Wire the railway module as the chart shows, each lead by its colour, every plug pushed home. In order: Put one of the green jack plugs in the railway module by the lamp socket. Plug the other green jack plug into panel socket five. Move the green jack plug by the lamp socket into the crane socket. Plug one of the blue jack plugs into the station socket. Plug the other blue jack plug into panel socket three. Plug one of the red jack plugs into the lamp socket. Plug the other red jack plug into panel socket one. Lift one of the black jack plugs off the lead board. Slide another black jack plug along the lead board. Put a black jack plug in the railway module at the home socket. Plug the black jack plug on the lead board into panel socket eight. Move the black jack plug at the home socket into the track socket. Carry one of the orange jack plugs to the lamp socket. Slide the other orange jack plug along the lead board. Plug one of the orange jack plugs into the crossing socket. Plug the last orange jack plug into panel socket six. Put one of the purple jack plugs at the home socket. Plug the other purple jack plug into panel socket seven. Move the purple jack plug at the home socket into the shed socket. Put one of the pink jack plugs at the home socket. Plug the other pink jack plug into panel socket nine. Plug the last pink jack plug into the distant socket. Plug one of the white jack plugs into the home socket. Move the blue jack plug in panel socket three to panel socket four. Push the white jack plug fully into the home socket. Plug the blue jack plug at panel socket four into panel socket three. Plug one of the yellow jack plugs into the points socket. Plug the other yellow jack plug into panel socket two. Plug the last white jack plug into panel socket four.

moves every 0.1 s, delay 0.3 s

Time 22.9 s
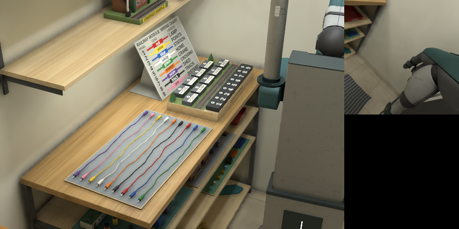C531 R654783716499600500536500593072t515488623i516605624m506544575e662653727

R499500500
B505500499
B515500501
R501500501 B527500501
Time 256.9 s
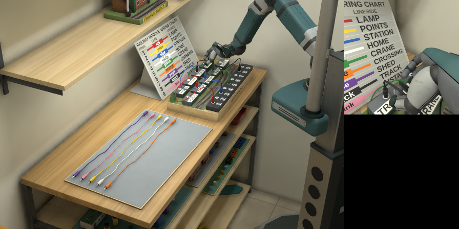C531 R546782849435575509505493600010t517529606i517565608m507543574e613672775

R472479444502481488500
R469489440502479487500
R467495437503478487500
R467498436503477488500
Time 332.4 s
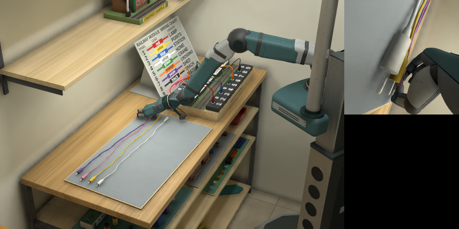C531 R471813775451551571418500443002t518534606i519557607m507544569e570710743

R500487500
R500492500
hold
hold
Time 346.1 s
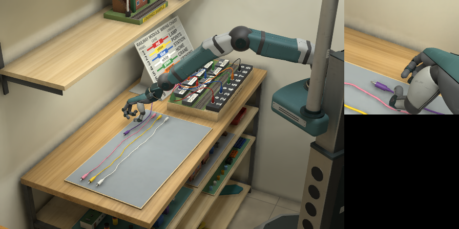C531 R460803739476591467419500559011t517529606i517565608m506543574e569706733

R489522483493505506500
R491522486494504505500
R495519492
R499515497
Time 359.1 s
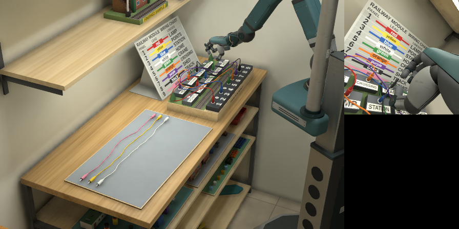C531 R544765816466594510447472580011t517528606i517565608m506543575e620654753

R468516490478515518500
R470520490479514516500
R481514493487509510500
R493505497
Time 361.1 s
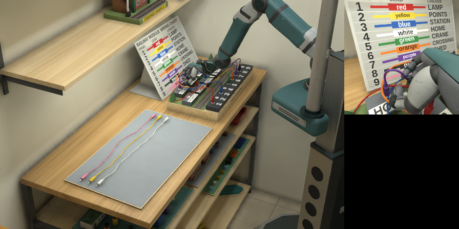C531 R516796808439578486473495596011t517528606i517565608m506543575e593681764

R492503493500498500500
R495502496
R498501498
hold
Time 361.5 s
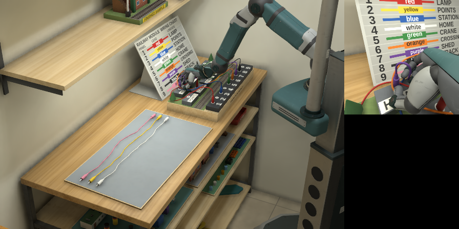C531 R513798805439578485470495595011t517529606i517565608m506544574e591683763

hold
Rt500505500i500495500
hold
Ri501495500
Ri501495500
Ri501495500
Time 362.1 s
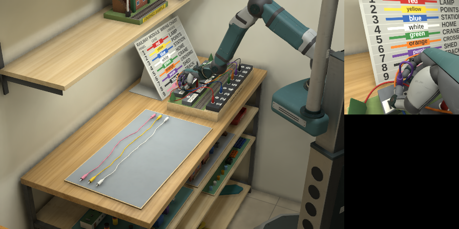C531 R512798805439578485470495595006t517532606i518562608m506544574e590684763

R500500500t500496500i500495500
R500498500t501498500i500499499
R500495500t501503499i501497498m500499499
R500494500t501507498i501494497m500500497
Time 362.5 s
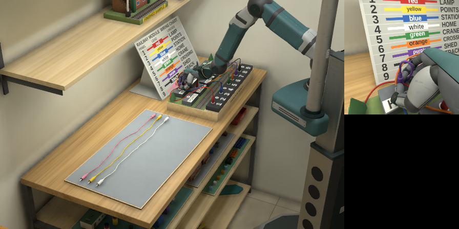C531 R512798805439578485470495595003t517533606i519557609m506544574e590684763

R500492500t500508497i501493496
R500487500t500508496i501492496m500500497
R500481500m500500497
R502476500t501508496m500500497
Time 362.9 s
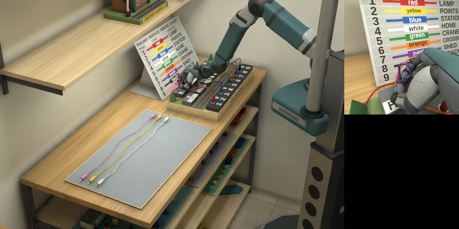C531 R512797805439578485470495595002t518534606i519556608m506544572e591682763

R503470502500501500500t501509496m500500497
R509458506499502499500m500500497
R515446511498504499500
R520441515498505498500i502491496m500500497
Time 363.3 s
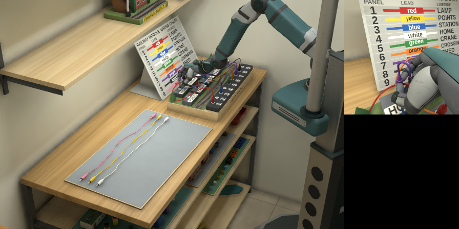C531 R513789805439578485470495595001t518534607i519556608m506544569e595675760

R522444519498506498500
R527452527498507498500i502491495m500500497
R532460536498509499500
R536472543499510499500
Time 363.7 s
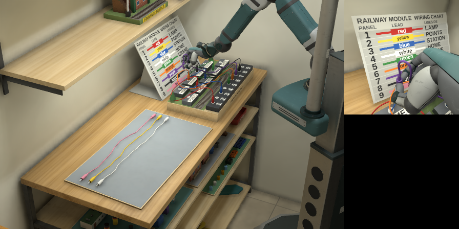C531 R519767810439578486475498597001t518534607i519556609m506544566e609661755

R537483548500511499500
R538491551500511500500
R539495552500512500500
R540497553500511500500
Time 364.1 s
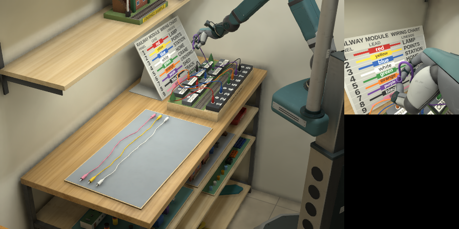C531 R532752825439579493488500599001t518534607i520556609m507544563e619655755

R540497553500511500500
R541500552500511500500
R541505551500511500500
R540517547501510500500
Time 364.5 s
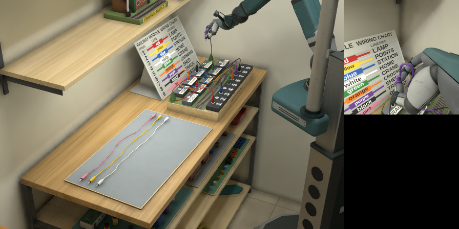C531 R548750846438579503505500600001t518534607i520556609m507544563e623656761

R539530540501509500500
R534544530501507500500
R528552520500505499500
R520550512500504500500
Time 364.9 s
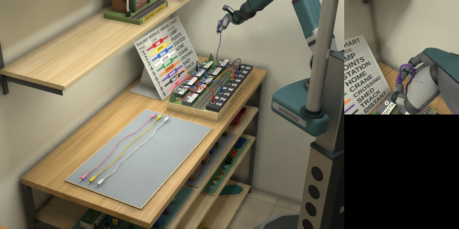C531 R564754866439579512519500598001t518534607i520556609m507544563e626662771

R514544507
R508536503
R505531501
R502529501500500500500
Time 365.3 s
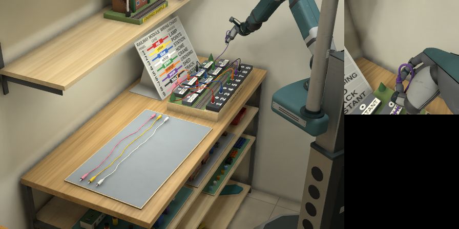C531 R573774874440579516526500597001t518534607i520556609m507544563e625672782

R501527501
R501517500
R501507499
hold
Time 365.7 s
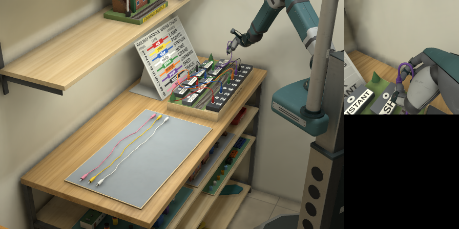C531 R575789874441579516527500596001t518534607i520556609m507544563e623680787

hold
R492502502501499501500
R485503504503499502500
R481505504503499503500
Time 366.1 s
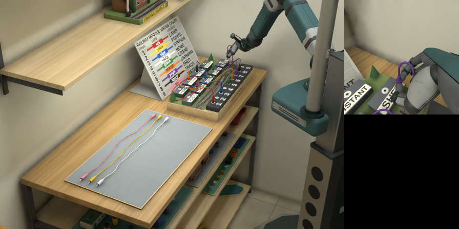C531 R575790874441579516527500596001t518534607i520556609m507544563e623681788

R483504504503499503500
R488506503502499502500
R494507501
R499507500
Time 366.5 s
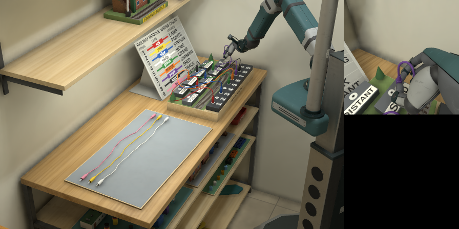C531 R569792876438577518525498597001t518534607i520556609m507544563e619685789

R500505500
R500504500
R500504500
hold
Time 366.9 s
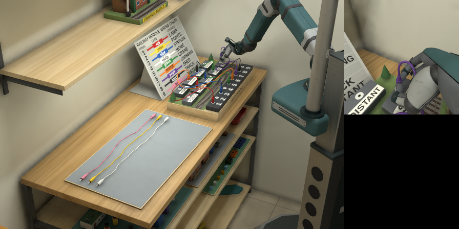C531 R567794876437576518525497597001t518534607i520556609m507544563e618688790

hold
hold
hold
Rt502514492i502487491m500501500
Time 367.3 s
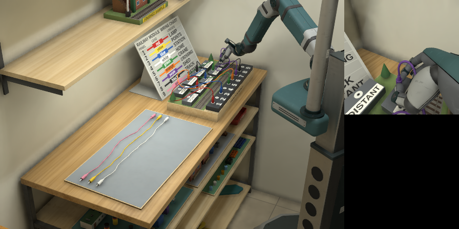C531 R567796876437575519525497597001t518534607i520556609m507544563e618688791

R500501500t503520488i503481487
R500503500t503521487i504481486
R500506499
R500507499
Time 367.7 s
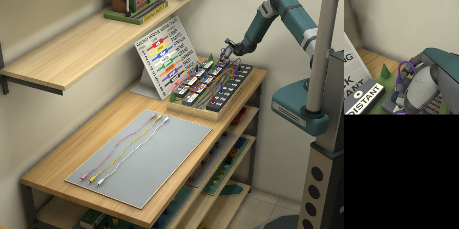C531 R567796876437575519525497597001t518534607i518556608m507545563e618689791

R500508499
R499507498
R499507497
R498508498
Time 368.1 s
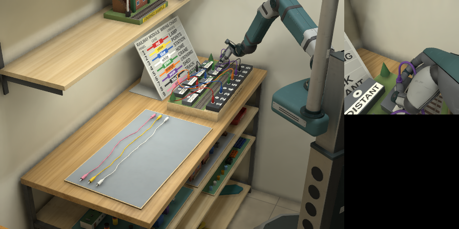C531 R567797876437575519525497597001t518534607i519556608m507545563e618690791

hold
R499508500
R499509500
R501509500
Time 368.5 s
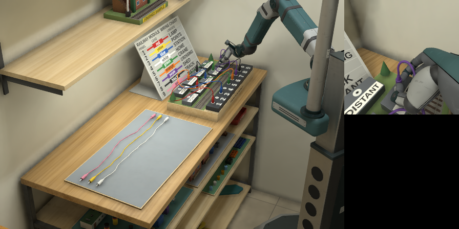C531 R567797876437575519525496597001t519534607i519556608m507545563e618690791

R501509499
R501510498
R500509497
R499510497
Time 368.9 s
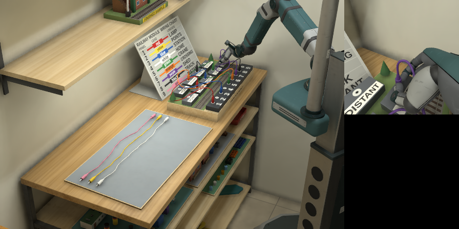C531 R567798876437575519525496597001t519534607i519555608m507545563e618691792

R498509497
R498510498
R499510499
R499507499
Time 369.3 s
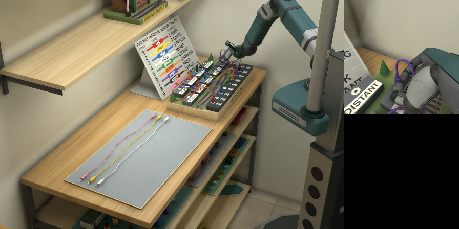C531 R567798876437575519525496597001t520534607i519556608m507545563e618691792

R499503500
R499502500500500500500
hold
hold
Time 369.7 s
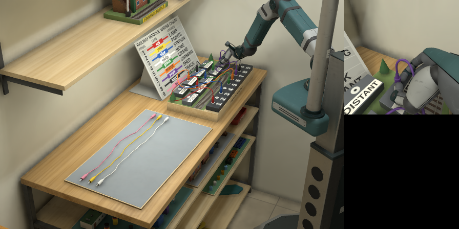C531 R567799876437575519525497597001t520534607i519556608m507545563e618691792

R499501500i504481487
Rt500515492i503487491m500500502
R499500500t499504497i501499497m500498506
R499499499t498495499i499508499m500499509
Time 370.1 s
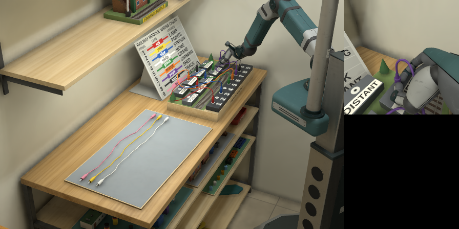C531 R567799876437575519525497597001t519534607i519556608m507545563e618691792

R503494499t498494500i499510500m500499505
R508487498500501500500t499493501i499510500m500500502
R513482497500502500500i499504501m500500502
R515478496500502500500t500499500i499500500m500500503
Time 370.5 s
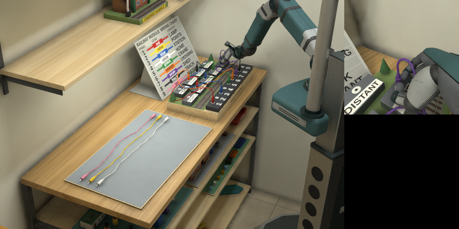C531 R567798876437575519525497597006t518532606i518562607m507544571e618690791

R519470495500503500500i500499500
R523460493500503500500i500499500
R520453488500501499500
R509452482500498497500
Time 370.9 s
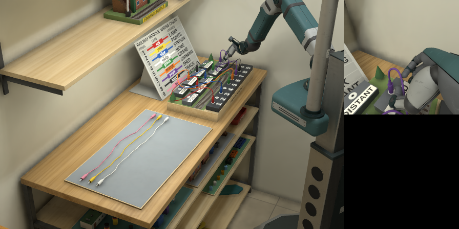C531 R573789874437575521528497596011t518528606i517566608m507543574e622681788

R489458472500493495500t500501500
R469468463499487492500
R456480457499483491500
R451489454500482491500
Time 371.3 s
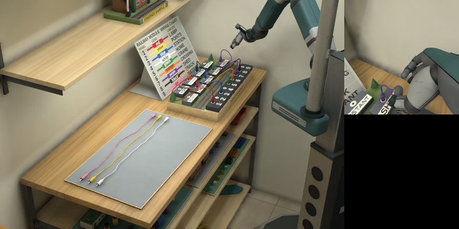C531 R577770867440577520525495597011t518528606i517565608m507543574e627666776

R449496452501481491500
R449499451501480491500
R448500450501480490500
R448500450501479491500
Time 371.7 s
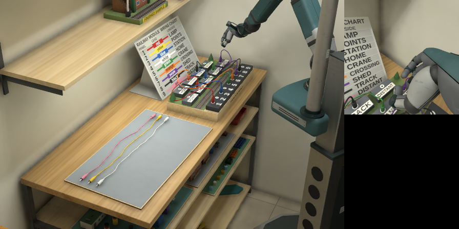C531 R557765846448586505497493600011t518529607i517565608m507543574e623660766

R448500450502479491500
R449500451502479492500
R449500450502479492500
R448500450503479492500
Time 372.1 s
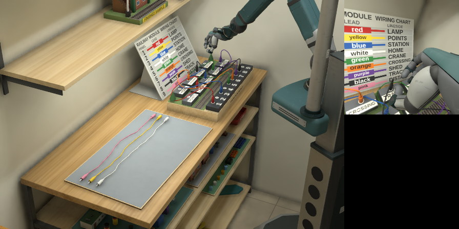C531 R538765826461592493467493594011t518529607i517565608m507543574e616659759

R448504450503479492500
R449508450503480493500
R450512450503480493500
R451517451504481494500
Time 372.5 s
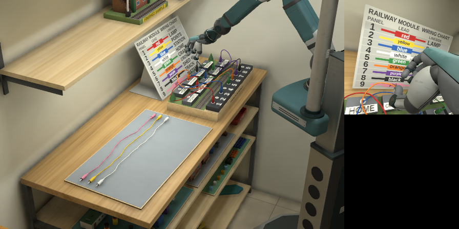C531 R520765809473596488443494582011t518529607i517565608m507543574e608661754

R453524453504481494500
R455529454504482494500
R459534458503484495500
R464538462503487497500
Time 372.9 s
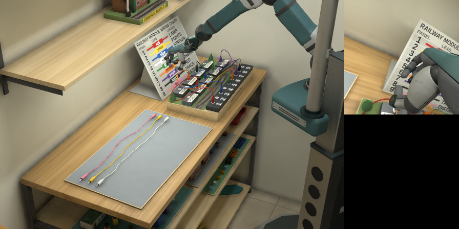C531 R501772790487598488423497563011t518529607i517565608m507543574e596669750

R474542470502490498500
R483543479501494499500
R490544485501496500500
R494542489
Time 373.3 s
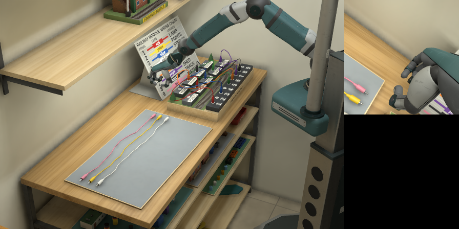C531 R486790774496599491411501546011t518529607i517565608m507543574e583682747

R497527493500499501500
hold
hold
R501500500
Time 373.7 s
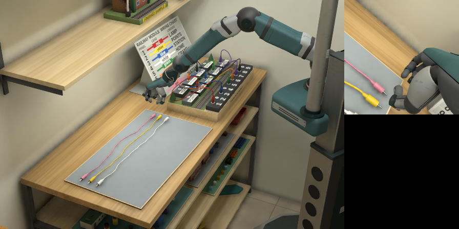C531 R484803771496599491410501543011t518529607i517565608m507543574e577693746

R500502499t500504500i501495500
R499509494498502501500
R498515489497503502500t500504500i501495500
R497518489497503502500i500495500
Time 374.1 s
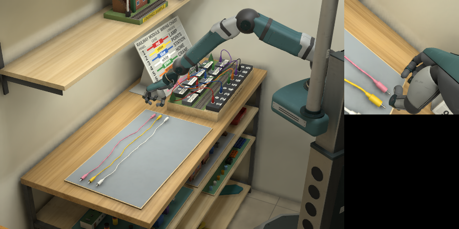C531 R484804770496599491410500543009t518530607i518564608m507543574e577693746

R498516492497502501500t500502500
R499514496t500502500i500498500
R499511498t500503500
R499509500t500501498i500497498
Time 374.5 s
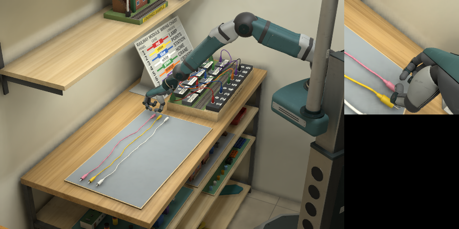C531 R483810766493599487412500547002t518534607i518558608m507543574e575698745

R499506501t500501500i500500499
R497504502t500501499i500497499
R495503503500501500500t500502499i500497499m500500497
R493503504
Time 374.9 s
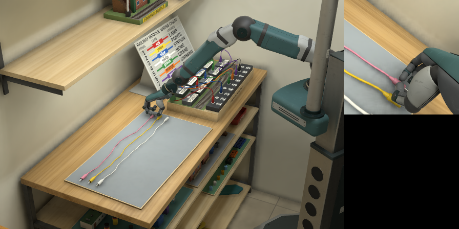C531 R482814766493599486412500547000t518536606i519556607m507543574e574701745

R492503505m500500497
R492503505m500500497
R493503504m500500497
R493503504m500500497
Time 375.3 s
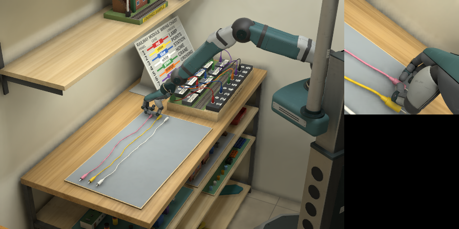C531 R480814767493599486412500547000t518535606i519556607m507543571e573703746

R492503504
R495503503m500501498
hold
hold
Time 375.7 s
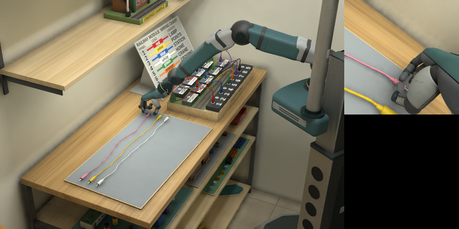C531 R477814769493599486412500548000t518535605i519556607m507544567e572706746

Rt500501500i500499500
R501502500t499500500i500500501m500499501
R502504499t500498500i500502500
R502506499t500495502i499505500
R502506499t500494501i499505500
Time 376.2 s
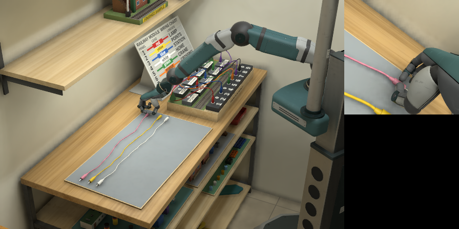C531 R477814769493599486412500548000t518535606i519556607m507544566e572706746

R500503500t500497500i499505500m500500501
Rm500500504
Ri500502500m500500505
hold
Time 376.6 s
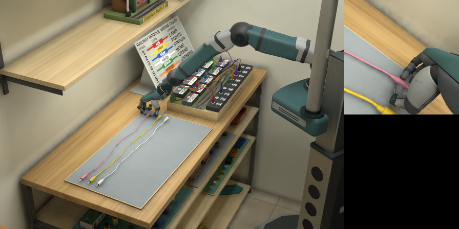C531 R477816769493599486412500548008t518529606i518561607m507544567e572707746

hold
Rt500505500i500496500m499500503
hold
Ri500496500
Ri501495500
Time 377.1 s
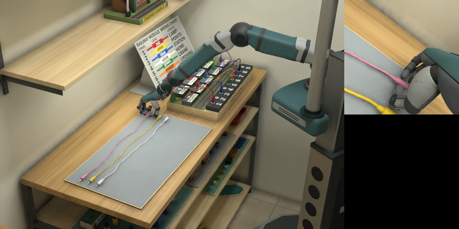C531 R477816769493599486412500548009t518530606i518563607m507543572e572707746

Rt500502500
Rt500498500i500500499
Rt500499499i500500499m500500498
Rt500500499i500499499
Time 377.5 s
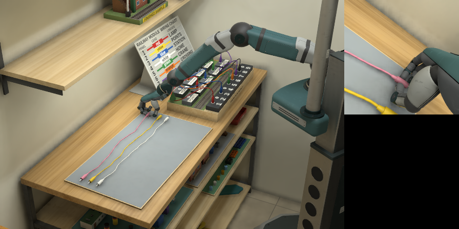C531 R477816769493599486412500548002t518534606i519558608m506543574e572707746

R500500500504494499500i500498500m500500497
R500500500512484496500
R500500500517475494500t500501500m500500498
R499500500520473495500
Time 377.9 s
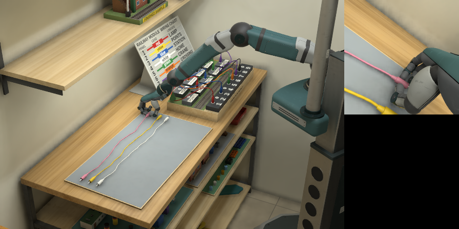C531 R477816769493599487412500547003t517533606i519558607m506543573e572707746

R499501499520473497500
R500501499521473499500
R500502499522473500500
R500502499523474502500
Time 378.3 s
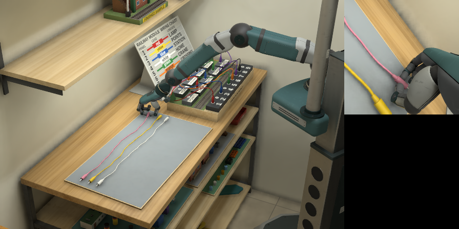C531 R477816770500599511401499514002t518534606i519557607m506543571e571708745

R501502499524476505500
R501502499525477507500
R501502499525480510500
R501502499525482512500
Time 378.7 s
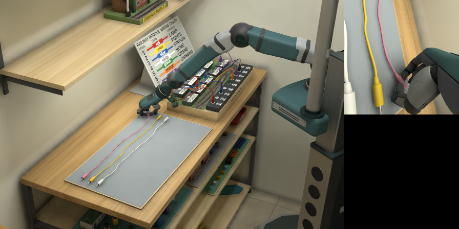C531 R476815771486589544404499472001t518534606i519557607m506543570e571706743

R502502499524485513500
R502502500522489513500
R501502500515493510500
R501502500507497505500
